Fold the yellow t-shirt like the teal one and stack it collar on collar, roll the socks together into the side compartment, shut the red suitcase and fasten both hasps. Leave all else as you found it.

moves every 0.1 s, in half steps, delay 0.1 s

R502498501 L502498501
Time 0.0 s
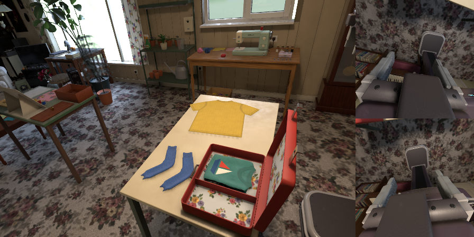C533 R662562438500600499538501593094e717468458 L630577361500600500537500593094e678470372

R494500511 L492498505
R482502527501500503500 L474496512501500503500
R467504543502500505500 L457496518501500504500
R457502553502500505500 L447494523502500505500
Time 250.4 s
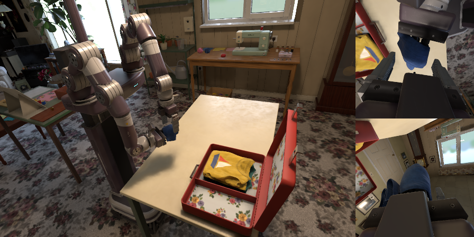C533 R482643454581505558443484581008e424573427 L478636448500600500442500581090e457523484

L496518499
L496520499
L497522501
L497520503500500500500
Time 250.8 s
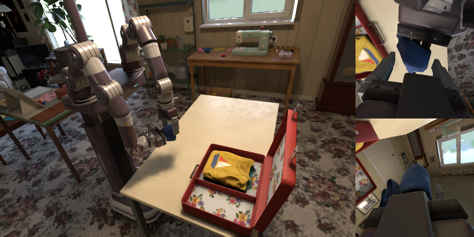C533 R482643454581505558443484581008e424573427 L477640447500600500442500581090e457527482

L496520505
L496520505
L496516505
L496512505
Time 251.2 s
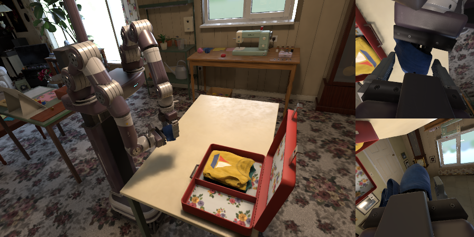C533 R482643454581505558443484581008e424573427 L477644448500600500442500581090e458529481

hold
hold
hold
hold
L499498504500500500497
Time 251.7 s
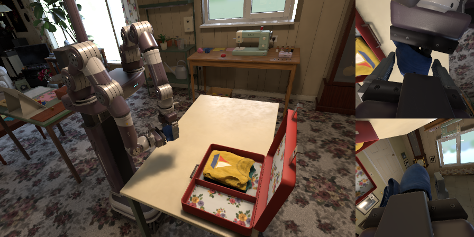C533 R482643454581505558443484581008e424573427 L477646448500600500442500581090e458530480

hold
L499498502500500500497
hold
L497500501500500500497
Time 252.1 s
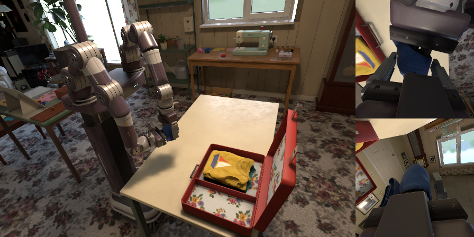C533 R482643454581505558443484581008e424573427 L477646448500600500442500581085e458530480

hold
L499498504500500500497
hold
L499498502500500500497
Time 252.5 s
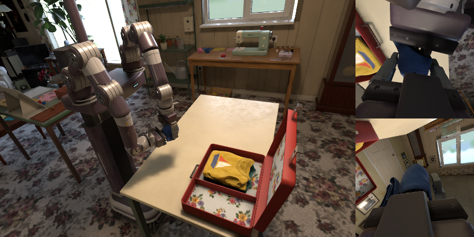C533 R482643454581505558443484581008e424573427 L476646448500600500442499581079e458530480

hold
L499498502500500500497
hold
L499498502498500499497
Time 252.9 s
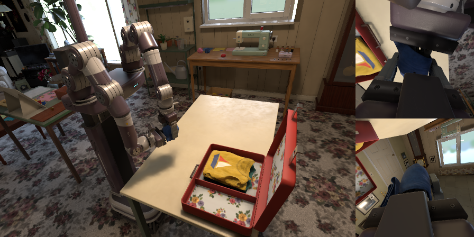C533 R482643454581505558443484581008e424573427 L477646448500600501442499581073e458530480

hold
L499498504500500500497
hold
hold
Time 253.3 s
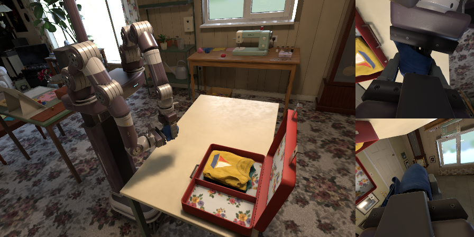C533 R482643454581505558443484581008e424573427 L477646448500600500442500581067e458530480

hold
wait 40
R499500502500500500510
R499500502500500500505
R497498501498500499494 L499498502500500500497
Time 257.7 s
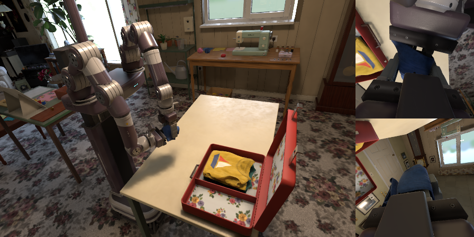C533 R482643454581505558443484581016e424573427 L477646448500600500442499581067e458530480

R497498501498500499494 L499498502500500500490
hold
R499498504500500500505 L499498502498500499509
hold
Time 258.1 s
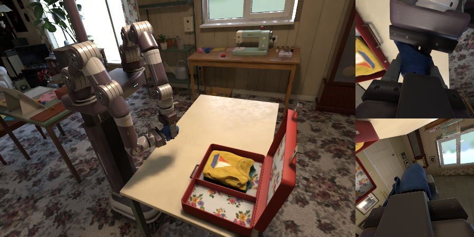C533 R482643454581505558443485581012e424573427 L477646448500600500442500581066e458530480

L499498504500500500500
R499498502
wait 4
R496498501
R492498497
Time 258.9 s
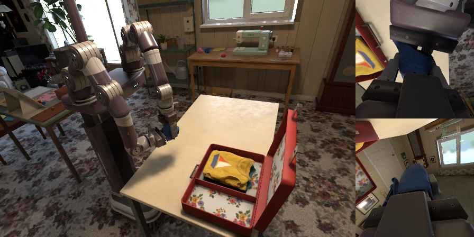C533 R482643454581505558443485581012e424573427 L477646448500600500442500581066e458530480

R491498497
R491498497
R491498495
R492498497
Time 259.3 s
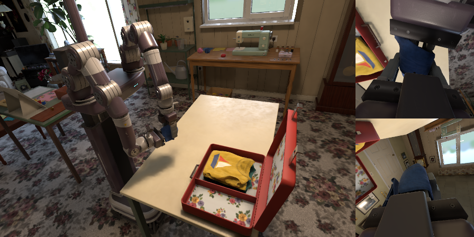C533 R480643453581505558443485581012e422573426 L477646448500600500442500581066e458530480

hold
hold
R499498502
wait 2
L494498498500500500497
L489498496500500500509
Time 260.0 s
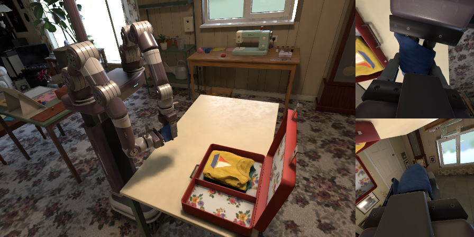C533 R480643453581505558443485581012e422573426 L477646448500600500442500581066e458530480

L487498495498500499497
L489498496
L491498497500500500500
L491498497
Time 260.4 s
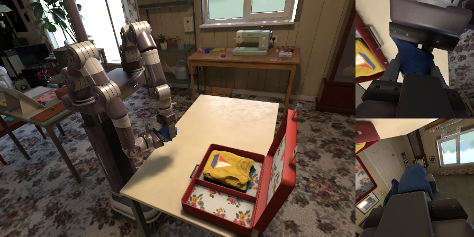C533 R480643452581505558443485581012e422573425 L474646447500600500442500581061e456530479

hold
hold
hold
hold
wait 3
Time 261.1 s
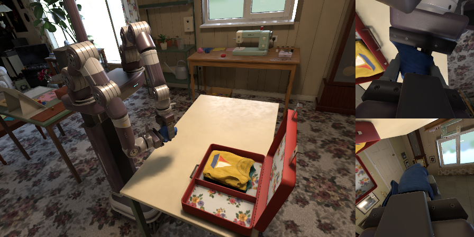C533 R480643452581505558443485581012e422573425 L474646446500600500442500581061e456530479

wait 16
R496498501
R494498498
R492498497
R491498497e502498488
R491496497e505500485
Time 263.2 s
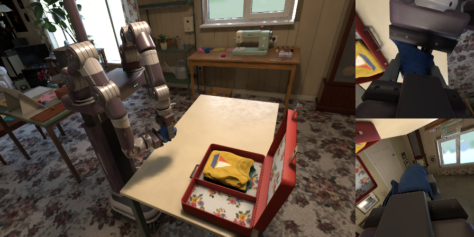C533 R479643452581505558443485581012e422573424 L473646446500600500442500581061e456530479

R491498497e503500486
R491498497
R491498497
hold
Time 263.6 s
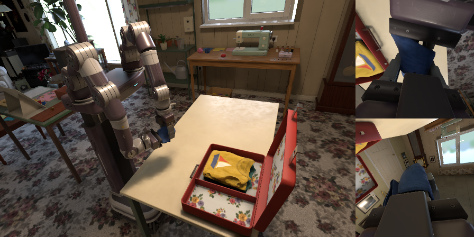C533 R477643451581505558443485581012e422572422 L473646446500600500442500581061e456530479

hold
L499498502500500500497
L499498502500500500496
hold
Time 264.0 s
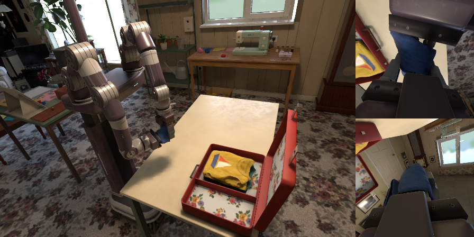C533 R477643450581505558443485581012e421572422 L473646446500600500442500581059e456530479

R497498503
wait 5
R497498501500500500505 L501498503498500499515
hold
R499498502
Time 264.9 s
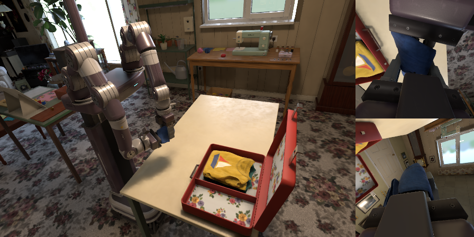C533 R477643450581505558443485581016e421572422 L474646446500600500442500581073e456530479

hold
hold
hold
hold
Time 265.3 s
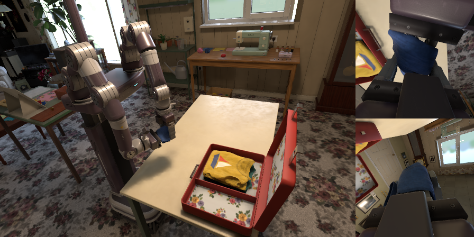C533 R477643450581505558443485581016e421572422 L474646446500600500442500581073e456530479

hold
hold
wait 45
R499498504500500500492 L494498500501500498500
L490498498
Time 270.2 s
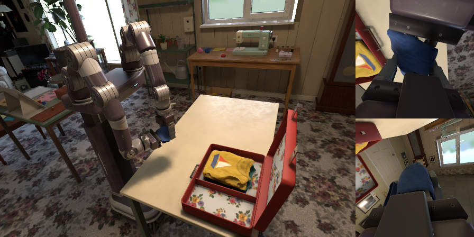C533 R477643450581505558443485581014e421572422 L474646446500600500442500581073e456530479

L488498498
L489498496
L489498496
L491498497
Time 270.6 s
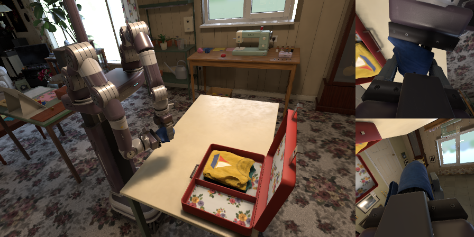C533 R477643450581505558443485581008e421572422 L471646444501600500442500581073e454530478

R499498502500500500504
L497498501
R499498502500500500497
hold
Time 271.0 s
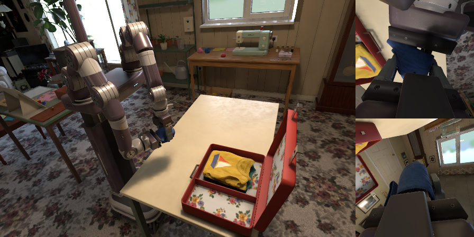C533 R477643450581505558443484581009e421572422 L470646444501600500442500581073e453530478

hold
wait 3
R499498502500500500503
hold
hold
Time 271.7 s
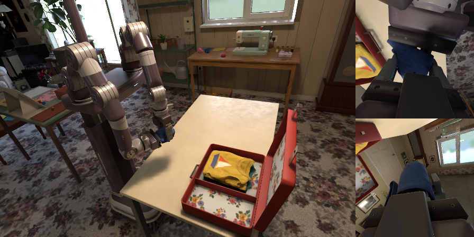C533 R477643450581505558443484581012e421572422 L470646444500600500442500581073e453530478

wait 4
L499498502499500502497
L499498504
L499498504500500500497
hold
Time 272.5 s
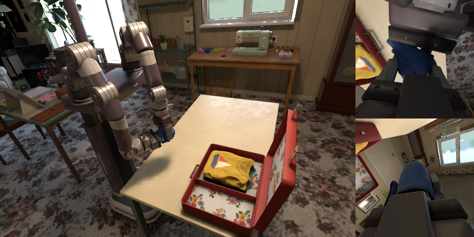C533 R477643450581505558443484581012e421572422 L470646444500600500442500581067e454530478

L499498504500500500497
hold
L499498504500500500497
hold
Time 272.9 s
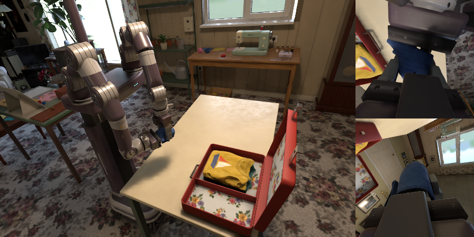C533 R477643450581505558443484581012e421572422 L470646444500600500442500581062e454530478

L499498504500500500497
hold
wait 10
L501498504
L502498507
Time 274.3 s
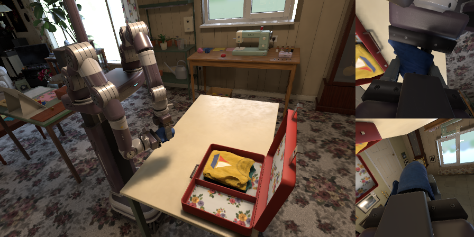C533 R477643450581505558443484581012e421572422 L471645444500600500442500581059e454530478

L504498508
L504500508
L504500508500500500497
L504500508500500500496
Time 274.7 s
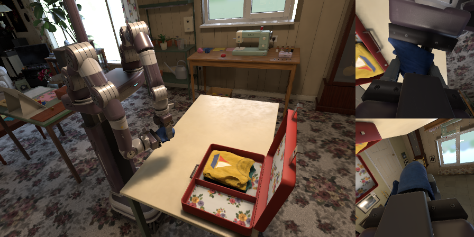C533 R477643450581505558443484581011e421572422 L471646445500600500442500581057e454530478

L504500508
R497498501 L504500508
L503500510
L505500510
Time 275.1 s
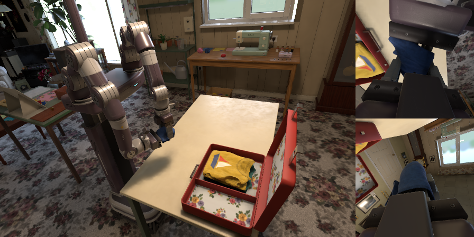C533 R477643450581505558443484581011e422572422 L472646445500600500442500581057e455530479

hold
L504500508
L504500508
L504500508
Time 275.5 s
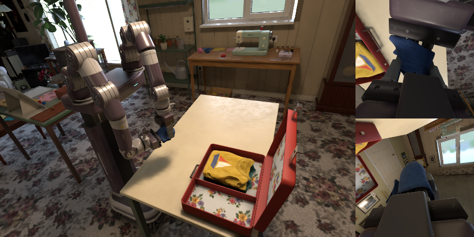C533 R477643450581505558443484581011e422572422 L473646446500600500442500581057e455530479

hold
hold
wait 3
L499498502
hold
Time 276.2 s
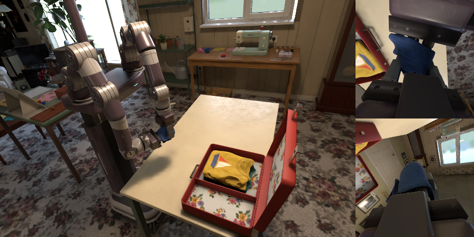C533 R477643450581505558443484581011e421572422 L473646446500600500442500581056e456530479

hold
hold
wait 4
L499498502500500500538
hold
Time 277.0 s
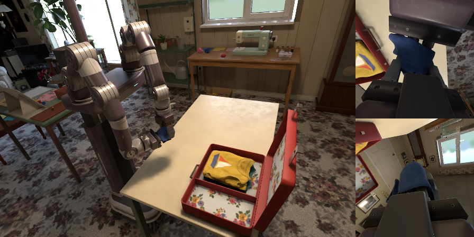C533 R477643450581505558443484581012e421572422 L473646446499600500442499581074e456530479

hold
hold
hold
hold
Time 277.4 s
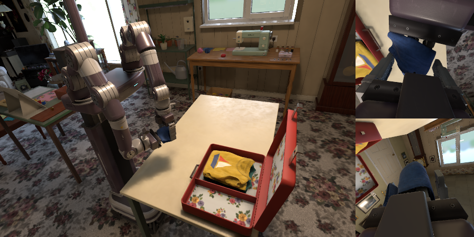C533 R477643450581505558443484581012e421572422 L473646446500600500442499581094e456530479

hold
hold
hold
L502500505
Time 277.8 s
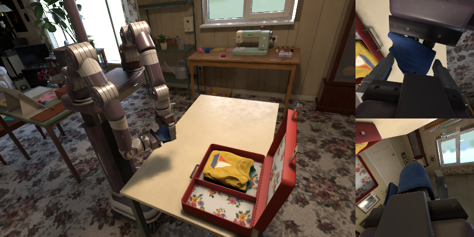C533 R477643450581505558443484581012e421572422 L473645446500600500442499581094e455530479

L508498507498502499500
L508488507
L507476505
L506462502
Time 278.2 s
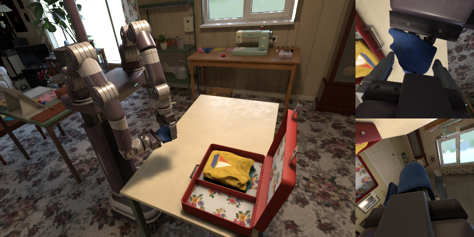C533 R477643450581505558443484581012e421572422 L474644446500600500442500582094e456529480

L504452501
L501448503
L501450503500498500500
L499468502502486501500
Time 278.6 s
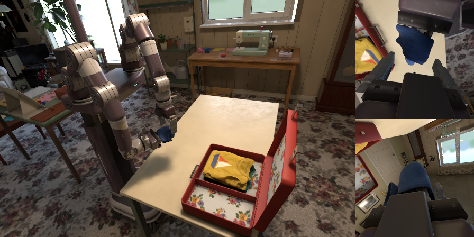C533 R477643450581505558443484581012e421572422 L475634447500600499442500581094e455521484

L499488502504474501500
L499498502504468501500
L499500502504466499500
L499498502504468499500
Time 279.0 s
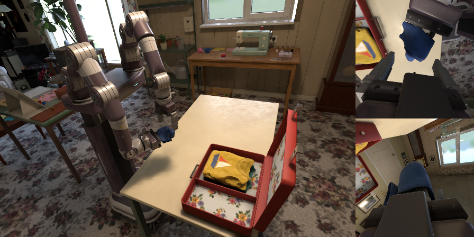C533 R477643450581505558443484581012e421572422 L475632446499600502426498567094e455521483

L497498501504468501500
L499500504504468501500
L499500504504466499500
L499498502503466499500
